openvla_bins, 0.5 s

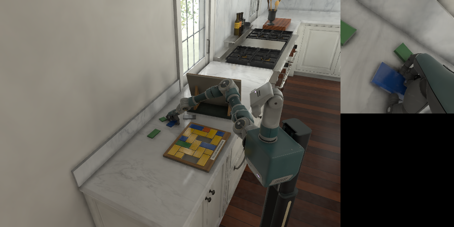R 22 74 1897, 5 84 55, -76 -32 57, 25, tips 16 19 106, 17 75 107, 6 44 72, -10 40 64, -21 39 58. Base. Camera 1110, -6 -83 -55

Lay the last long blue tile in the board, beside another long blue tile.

128 106 111 130 131 129 27 128 130 128 128 125 127 128 128 124 128 128 125 128 129 126 128 128 128
